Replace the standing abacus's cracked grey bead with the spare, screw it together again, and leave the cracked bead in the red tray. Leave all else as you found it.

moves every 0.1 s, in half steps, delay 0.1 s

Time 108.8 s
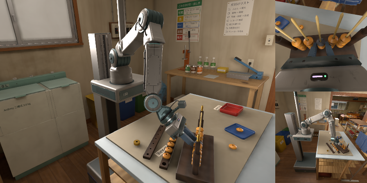C519 R555601384570565469460500408029e516486445

hold
hold
hold
R502496499
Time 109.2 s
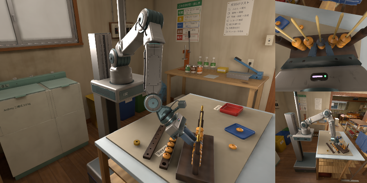C519 R556601384570565469460500408028e516486445

R500484500
R500468500
R500456500
R500450500
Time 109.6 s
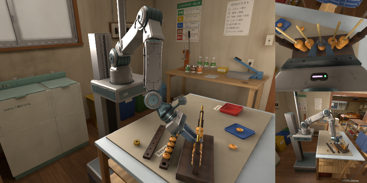C519 R556596384570565469460500408028e515482447

R500450500
R500456500
R500468500
R499480498
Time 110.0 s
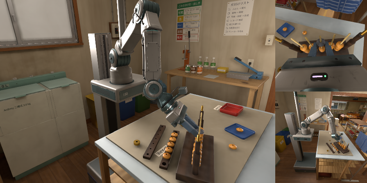C519 R556587384570565469460500408028e512475451

R499490498
R500496500
hold
hold
hold
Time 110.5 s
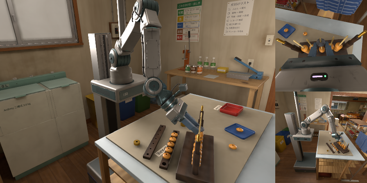C519 R556585384570565469460500408027e512474451

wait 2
R498480501e502488511
R498458501
R501436502
R505430504
